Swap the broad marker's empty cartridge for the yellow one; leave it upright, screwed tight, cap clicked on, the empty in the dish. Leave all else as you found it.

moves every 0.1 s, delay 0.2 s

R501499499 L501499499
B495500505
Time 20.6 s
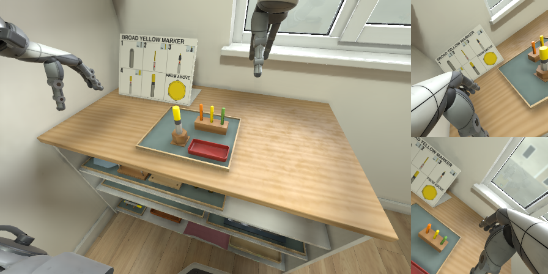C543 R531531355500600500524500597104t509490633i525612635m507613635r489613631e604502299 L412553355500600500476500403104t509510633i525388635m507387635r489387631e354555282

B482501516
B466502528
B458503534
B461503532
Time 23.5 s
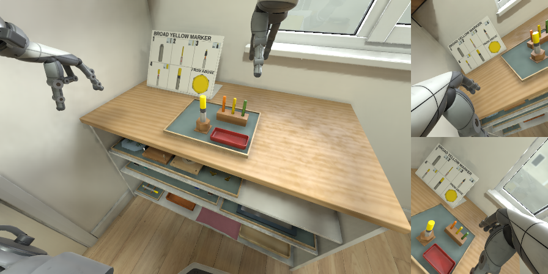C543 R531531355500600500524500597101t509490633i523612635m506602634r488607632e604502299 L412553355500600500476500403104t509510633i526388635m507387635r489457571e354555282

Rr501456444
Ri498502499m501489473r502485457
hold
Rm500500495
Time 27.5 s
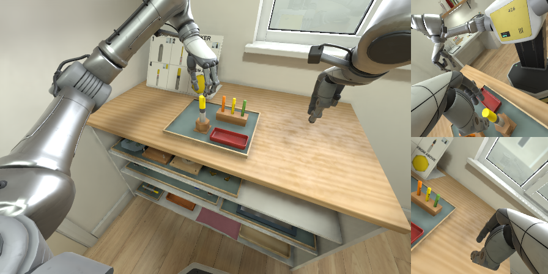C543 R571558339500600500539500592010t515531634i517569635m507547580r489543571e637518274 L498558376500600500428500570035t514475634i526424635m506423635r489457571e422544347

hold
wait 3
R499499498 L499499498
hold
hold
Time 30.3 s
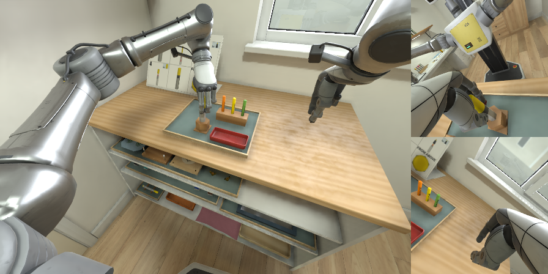C543 R571558339500600500539500592010t515531634i517569635m507547580r489543571e637517274 L498576376500600500474500596019t516466634i526431635m506431635r490456571e429536348

L500499499500495500500t500501500i500504500m500504500
L500499499500489500500t500497499i500501500m500501500
L499499499500483500500t501487496i499504498m500504498r500500498
L498499499500479500500t502478492i498507497m500507496r500500497
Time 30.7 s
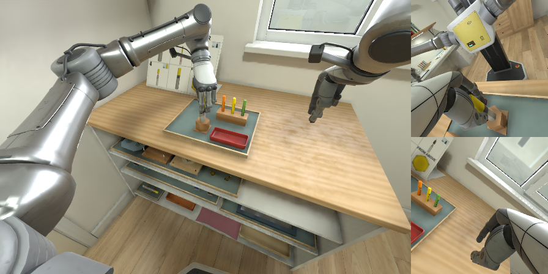C543 R571558339500600500539500592010t515531634i517569635m507547580r489543571e637517274 L498576376500600500466500594016t516466635i526434635m506434635r490456571e427536348

L499499498500479500500t502477492i498509497m500509496
L500499498500479499500t502478492r500500497e480498494
L500499498500479499500t502478492i499509497r500500497
L500499498500479499500t502478492r500500497
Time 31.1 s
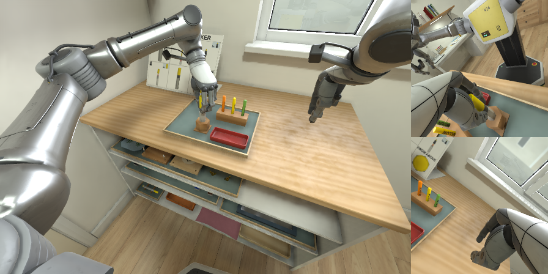C543 R571558339500600500539500592010t515531634i517569635m507547580r489543571e637517273 L498576376500600500440500580013t516464634i525434635m507435635r490456568e419536345

L500499498500476500500t502478492r499500497
L500499498501466500500t502478492r499499497e469492486
L500499498501455500500t502478492r500499497
L499498498501448499500t502478492r500499497
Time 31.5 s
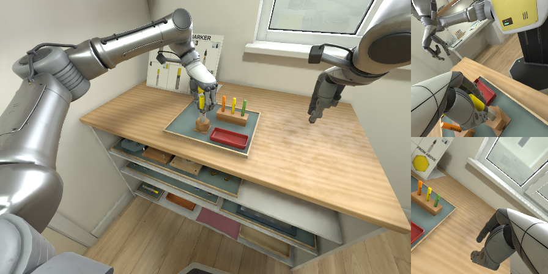C543 R571558339500600500539500592010t515531634i517569635m507547580r489543571e637518273 L498576376499600500416499554012t516464634i526435635m507435635r489456564e409534341

L500499498500447499500t502478492r500499498e467480477
L500499499501447499500t502479492r500499499
L501499499501447499500t502479492r500498499
L501499498501447499500t502479492
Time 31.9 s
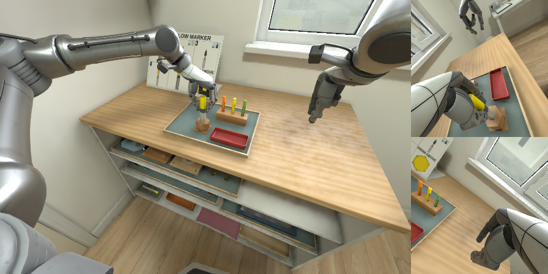C543 R571558339500600500539500592010t515531634i517569635m507547580r489543571e637518274 L498576376498600499401498483012t516463634i526434635m507435635r489455561e396525333

L501499498501448499500t502479492m499509496
L501499498502447499500t502479492
L501499499502447500500t502479493
L501499499501447500500t502480493i498510497
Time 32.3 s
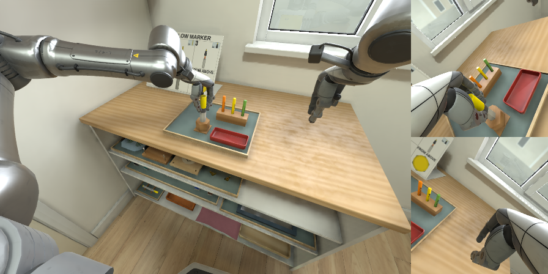C543 R571558339500600500539500592010t515531634i517569635m507547580r489543571e637518274 L498576376500600499439499421012t516463634i526434635m506435635r489453560e396522332

L501499500501447501500t502480493e543490520
L501499500501447501500t502480492
L501499500500447502500t502480492
L501499499500447502500t502480492e556481512
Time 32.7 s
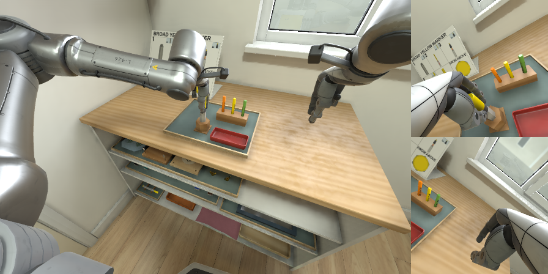C543 R571558339500600500539500592010t515531634i517569635m507547580r489543571e637518274 L498576376501600500508499400012t516463634i526434635m506435635r489453560e410519339

L501499499500447502500t502480492e560461501
L500499499500447502500t501480493e563448491
L500498499500448502500t501480493e564447484
L499498500500455502500t501480493e559457482
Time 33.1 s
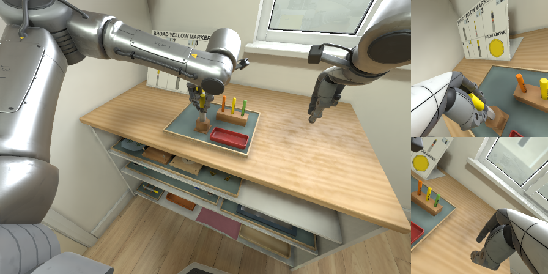C543 R571558339500600500539500592010t515531634i517569635m507547580r489543571e637518274 L498576376501600499574499432012t516463633i526434635m506435634r489453560e432506340

L499498500500464501500t501480493e549470484
L499498500500479501500t501480493
Lt501480493
Lt501483494i498509497m501507497
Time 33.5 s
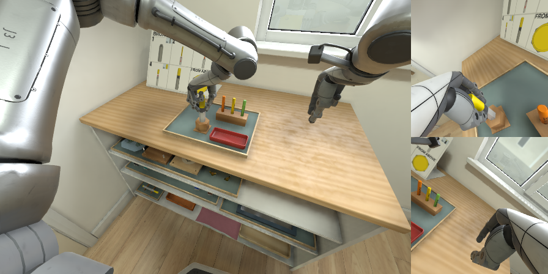C543 R571558339500600500539500592010t515531634i517569635m507547580r489543571e637518274 L498576376500600500597500477012t516463634i526434635m506435634r489453560e449492334

Lt500486496i498507498m501505498
Lt500490497i498505498m500504498
L499499499501501500500t500496499i500502499m499502499
L499499499500503500500t500499500i501500500m499500500
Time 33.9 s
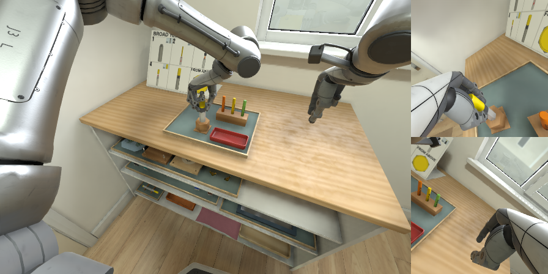C543 R571558339500600500539500592010t515531634i517569635m507547580r489543571e637518274 L498576376500600499597500477013t516463634i526434635m507434635r489453560e450493333

L499499499500505500500t500500499i501500500
L499499499500507500500i500499500m500499500e498498499
L499499499500517500500t500500499
L499499499500529499500t500502500i500497500m500497500
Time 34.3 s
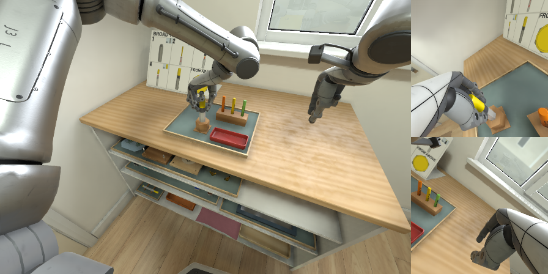C543 R571558339500600500539500592010t515531634i517569635m507547580r489543571e637518274 L498576376499600500596500471016t516465634i527433635m506434635r489453560e449492333

L499500499500542499500t499504500i500496500m500496499
L499500499500552499500i500497500e455501496
L499499499500557499500i499500500m500499500r500501502
L499499499500558499500i499500500r500502505
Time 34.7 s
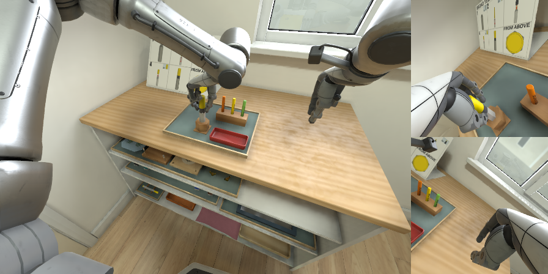C543 R571558339500600500539500592010t515531634i517569635m507547580r489543571e637518274 L498576376499600499567500426023t516468634i527429635m506430634r489453560e437491332

L498499499501558499500t500501500m501500501r500501506e439517493
L498500498500558499500t500501501m501499501r500501506
L498499498500558499500r500501505e447519489
L499499499500558498500r500502504
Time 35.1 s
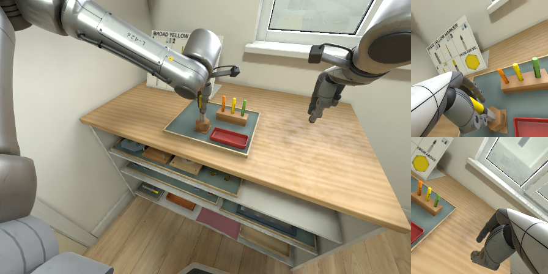C543 R571558339500600500539500592010t515531634i517569635m507547580r489543571e637518274 L498576376498600500492499400024t515470634i526429635m507429635r489455566e414496329

L499499500500553498500r500501503
L498499500499547498500e484505493
L499499500499543499500
L500498500500541498500e496515506
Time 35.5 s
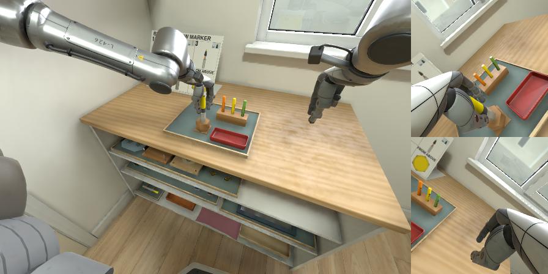C543 R571558339500600500539500592010t515531634i517569635m507547580r489543571e637518274 L498576376498600500426499432025t515470634i526429635m507429635r489456571e401501325

L500498500500540499500e494535516
L499499500499543499500e497550524
L499499499499550500500
L500499499499556500500
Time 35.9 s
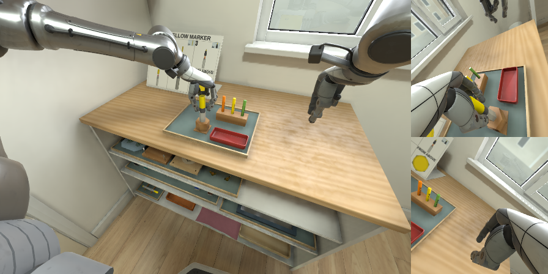C543 R571558339500600500539500592010t515531634i517569635m507547580r489543571e637518274 L498576376499600501401499484025t515470634i526429635m507429635r489456571e399511329

L501499498498559500500
L501499498498558500500e549526530
L501499498498558500500
L501499499499554501500e556512521
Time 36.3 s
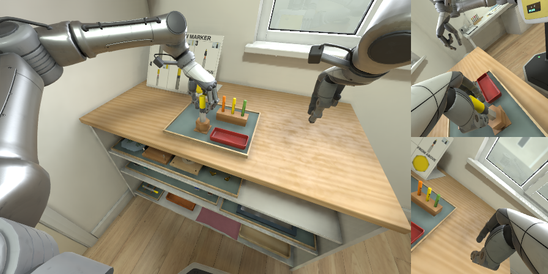C543 R571558339500600500539500592010t515531634i517569635m507547580r489543571e637518274 L498576376500600501420499559025t515470634i526429635m507429635r489456571e411525340

L500500499499546501500e550504515
L500499499499533502500
L500499498499517502500
hold
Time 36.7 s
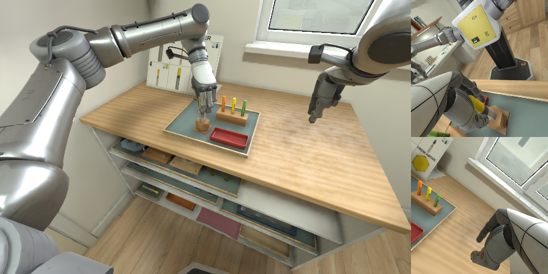C543 R571558339500600500539500592010t515531634i517569635m507547580r489543571e637518274 L498576376501600500471500596025t515470634i526429635m507429635r489456571e428527346

hold
hold
L499499499500499500500t501496500i500502500m500503500
L499499499500498500500t501494500i500504500m500505500
L498499499500498500500m500505500
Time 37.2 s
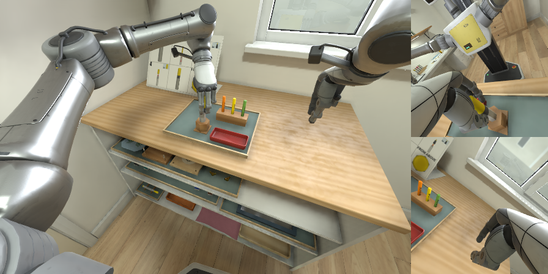C543 R571558339500600500539500592010t515531634i517569635m507547580r489543571e637518274 L498576376500600500476500597025t515470634i526429635m507429635r489456571e430527347

L499499499500498500500t501495500i500504500m500505500
L499500499500497500500t500500499i500504501m500506500
L500500499500494500500i500502500m500500499
L499500499501484500500t501492498i499501499m500503498e488497497
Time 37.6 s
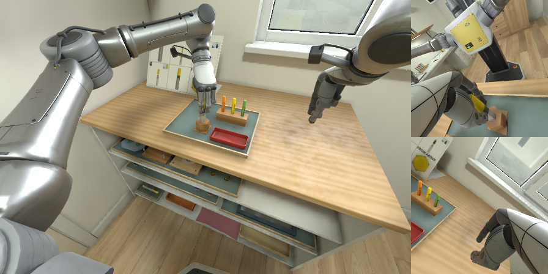C543 R571558339500600500539500592010t515531634i517569635m507547580r489543571e637518274 L498576376500600499473501596016t516465635i526433635m507434636r489456571e429527346

L499499499501471500500t502483496i499503498m500504497r500500497
L499498499500457500500t502479494i499506498m499508497e462491487
L499499499500447499500t502482494i499507498r500500497
L499498498500443499500t501483495r500500497e451483476
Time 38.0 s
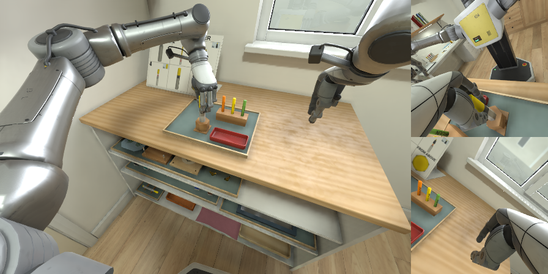C543 R571558339500600500539500592010t515531634i517569635m507547580r489543571e637518273 L497576376499600500446499584014t516464634i526433635m507434635r489456569e419525343

L499498498501442499500t501484495r500500497
L500499499501443499500t501484495i498508497r500500497e465472472
L500499499501446499500t501484494r500499497
L500499498501450498500t501484495r500499497e488463475
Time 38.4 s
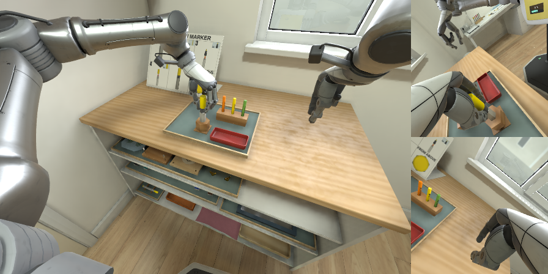C543 R571558339500600500539500592010t515531634i517569635m507547580r489543571e637518274 L498576376498600500402498521013t516463634i526433635m506435635r489456566e402516333

L500499498501454498500t501484495r500499497
L501498497501456499500t501484495
L501499498501455499500t501484495r500499498e507484495
L501499498502454499500t501484494
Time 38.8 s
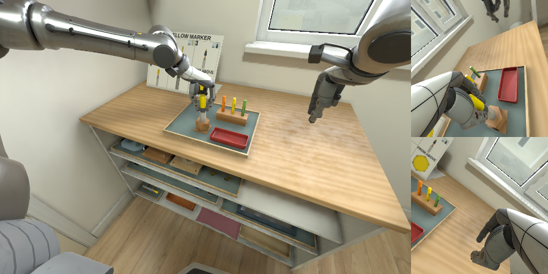C543 R571558339500600500539500592010t515531634i517569635m507547580r489543571e637518274 L497576376499600499411499454013t516463634i525433635m506435635r489455562e399503325

R500499499 L501498499502451500500t501484494r500499499e521491508
L501499500501446500500t500484494
L502498500501443500500t500484495r500499500e547483513
L501498499501442501500t500484495
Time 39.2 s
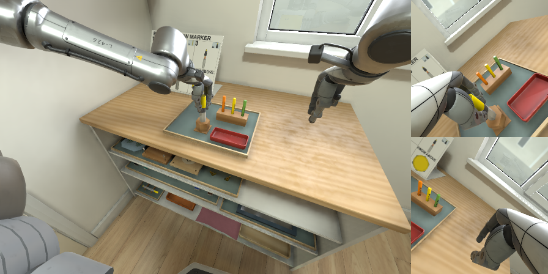C543 R571558339500600500539500592010t515531634i517569635m507547580r489543571e637518274 L498576376500600499459499409013t516463634i525434635m506435635r489454560e407499327

L501498499501442501500t500484495e563482511
L500499500501441501500t500484495
L500498500500442502500t500483495e564491507
L500499499500442502500t500483495i499507498
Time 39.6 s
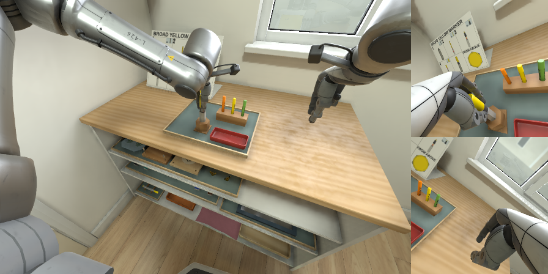C543 R571558339500600500539500592010t515531634i517569635m507547580r489543571e637518274 L498576376502600500538499408013t516463634i525434635m506435635r489453560e428492331

L500498499500447502500t500483494
L500499499500456502500t500483494
L499499499500470501500t499484494
L499499499500486501500t499484495
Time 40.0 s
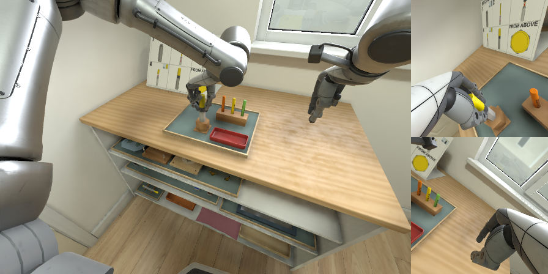C543 R571558339500600500539500592010t515531634i517569635m507547580r489543571e637518274 L498575376501600500592499460013t516463634i525433635m506435635r489453560e447492333

Lt499484495
Lt499484495
Lt499485495
L499499499500501500500t499493498i500504499m500503499
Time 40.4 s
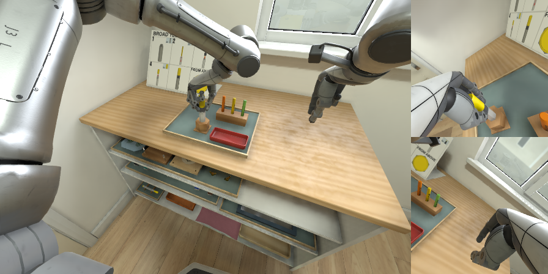C543 R571558339500600500539500592010t515531634i517569635m507547580r489543571e637518274 L498576376500600500597500478013t516463634i525433635m506435635r489453560e450492333

L499499499500503500500t500501500i500499500m500500501
L499499499500504500500m500499500
L499499499500505500500
L499499500500512500500t500500499i500499500m500499499e494498499
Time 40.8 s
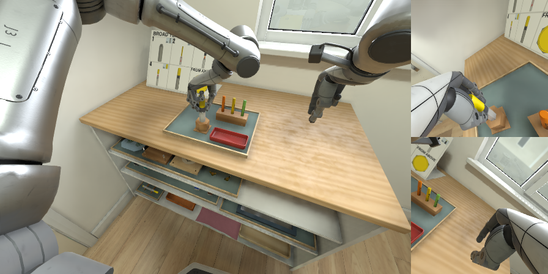C543 R571558339500600500539500592010t515531634i517569635m507547580r489543571e637518274 L498575376500600500597500474016t516465634i526432635m506434636r489453560e449492333

L499499500500524500500t500501500i500498500m500498500
L499499499500538500500t499504500i500496500m500495500
L499499499500549499500t499504500i500497500e459500497
L498500499500555499500i500499500
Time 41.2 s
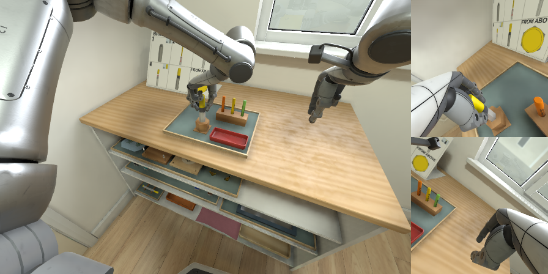C543 R571558339500600500539500592010t515531634i517569635m507547580r489543571e637518274 L498575377499600500584501446020t516467634i526430635m506431635r489453560e443491332

L498499498500557499500i500501500r500502505
L499500498500558499500i500501500m501500500r500503507e439514493
L499499499500558498500r500503507
L499499499500558498500i500499500r500501506
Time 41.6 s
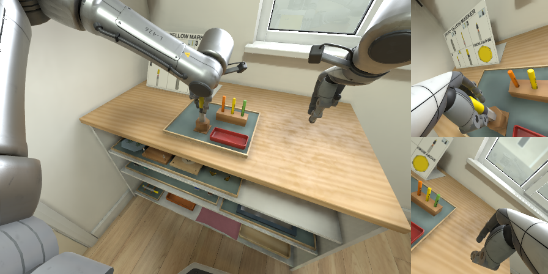C543 R571558339500600500539500592010t515531634i517569635m507547580r489543571e637518274 L498576376499600500520500402024t515470634i526429635m506428635r489455565e421494330

L498499499500558498500e452518488
L498499499500555498500r500500503
L499499499500549499500
L499499500500544499500
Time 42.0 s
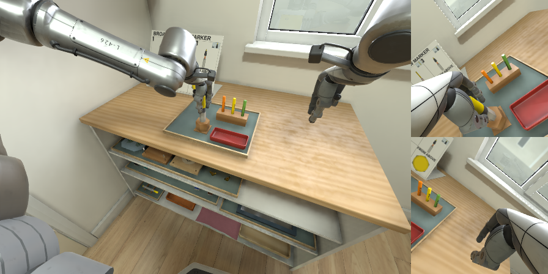C543 R571558339500600500539500592010t515531634i517569635m507547580r489543571e637518274 L498576376499600500443499418025t515470634i526428635m507429635r489456571e403500325

L500499500499542499500e496511504
L500498500499541499500e494529513
L500499500499543499500e496547522
L499499500499549499500
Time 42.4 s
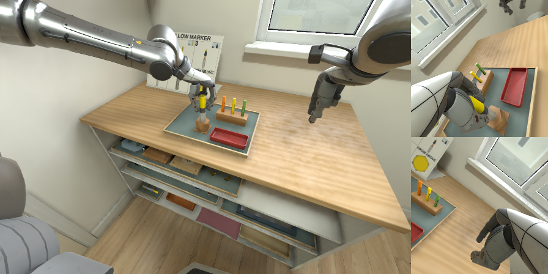C543 R571558339500600500539500592010t515531634i517569635m507547580r489543571e637518274 L498576376499600501406499465025t515470634i526428635m507429635r489457571e399505327

L499499499498555499500
L501498498498558499500
L501499498498558500500
L501499498499558501500e554521528
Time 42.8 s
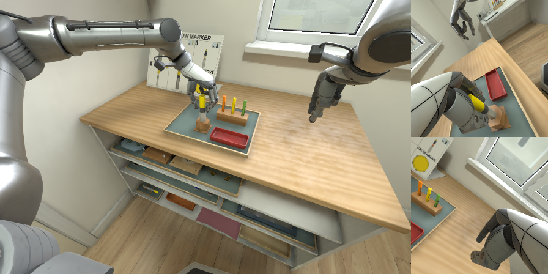C543 R571558339500600500539500592010t515531634i517569635m507547580r489543571e637517274 L497575376500600501407500536025t515470634i526428635m507429635r489457571e405521337

L501499498499556501500
L501499498498549501500e553505516
L500500498498538501500
L500499499499521501500
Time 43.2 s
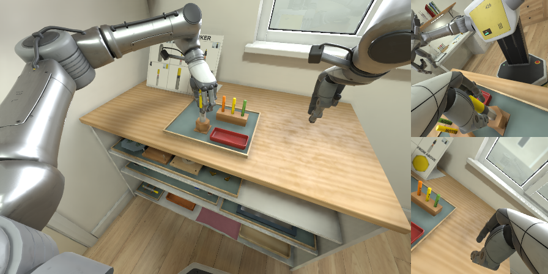C543 R571558339500600500539500592010t515531634i517569635m507547580r489543571e637518273 L497576376501600501458500591025t515470634i526428635m507429635r489457571e424528345

hold
L499499499500501501500
hold
Lt500499500i500501500m500502500
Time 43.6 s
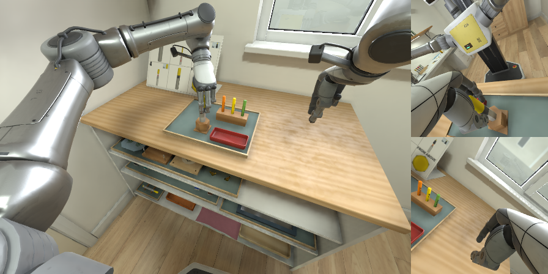C543 R571558339500600500539500592010t515531634i517569635m507547580r489543571e637517274 L497575376501600500475501597025t515470634i526428635m507429635r489457571e429528347

Lt501496500i500504500m500505500
L500499498500499500500m500505500
L500499498500498500500t501496500i500504500m500505500
L499499498500497500500t501497500i500504500m500505500
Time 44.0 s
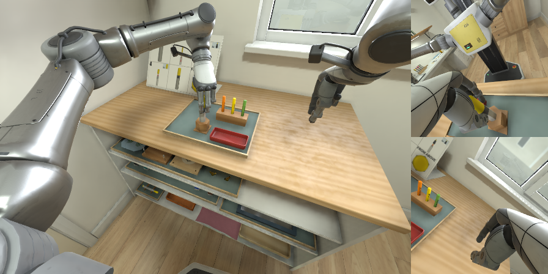C543 R571558339500600500539500592010t515531634i517569635m507547580r489543571e637518274 L498575376500600500475500597019t516467634i526431635m507433635r489457571e429528347

L499500498500497500500t500501500i500504500m500501499
L499500499500493500500i500505500m500500499
L500500499500483500500t500499500i499500500m500502499e488495496
L500499499500470500500t501490498i499501499m500505499r500500499
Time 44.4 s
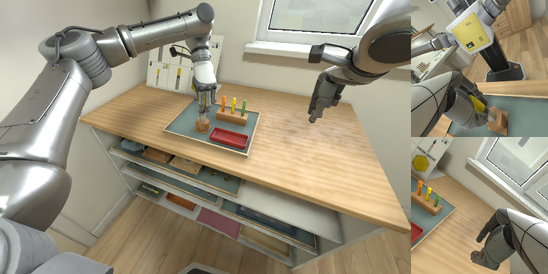C543 R571558339500600500539500592010t515531634i517569635m507547580r489543571e637518274 L498575376500600500469500595017t516468634i526435635m507435635r489457571e428527346

L499498499501456500500t502484496i499503498m499507498r500500497
L499499499501446500500t502481494i499507498m499509497e452489481
L499498498500442499500t502482494r500500497
L499498498500442498500t501483495i499508498r500500497e456477473
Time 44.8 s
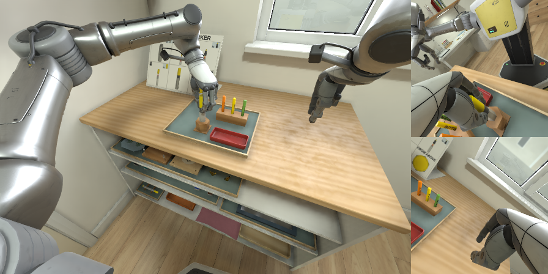C543 R571558339500600500539500592010t515531634i517569635m507547580r489543571e637517273 L498576376498600500424498564013t516465634i525435635m506436635r489457569e414523341

L499498498501444498500t501484495m500509496r500500497
L500499499501446499500t501484495r500500497e477466473
L500499498501450499500t501484495r500499497e490463476
L500498498501454499500t501484494r500499497
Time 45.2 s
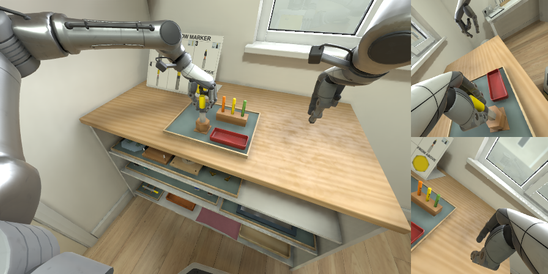C543 R571558339500600500539500592010t515531634i517569635m507547580r489543571e637518274 L498576376498600499400498491013t516465634i526436635m507436635r489457565e400512330

L500499497501456499500t501484494r500499497
L501499498501456499500t501484494e506485495
L501498498502454499500t501484495r500499498
L501498498501450500500t501484495e523490508
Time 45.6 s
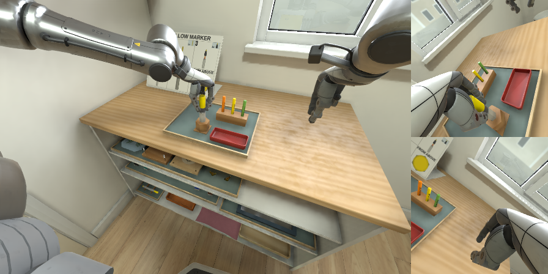C543 R571558339500600500539500592010t515531634i517569635m507547580r489543571e637518274 L498576376499600499425499433013t516465634i526436635m507436635r489455562e400502325

L501499499501445500500t501484495r500498499
L501499499501443501500t501484495e548483513
L501499499501442501500t501484495
L501498499501442501500t501484495e563482511
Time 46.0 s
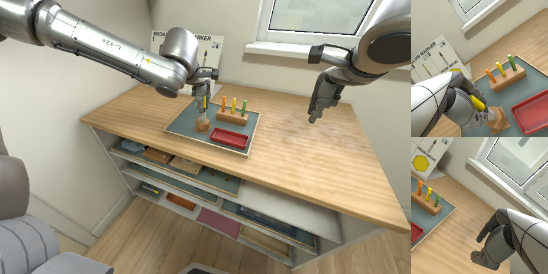C543 R571558339500600500539500592010t515531634i517569635m507547580r489543571e637518274 L498576376501600499490499400013t516465634i526436635m507436635r489453560e411497328

L501498499500442502500t501484495
L500498499500441502500t501483495e564490507
L500499499500441502500t501483495
L500498499500448502500t500483495
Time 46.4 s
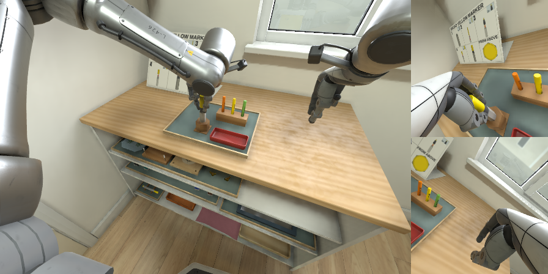C543 R571558339500600500539500592010t515531634i517569635m507547580r489543571e637518274 L498576376501600500566499425013t516465634i526436635m507436635r489453560e434491332

L501498499500458502500t500484495e541502502
L500499498500473501500t500484495e529499499
L500498498t500484495
L499498499500497500500t500484495
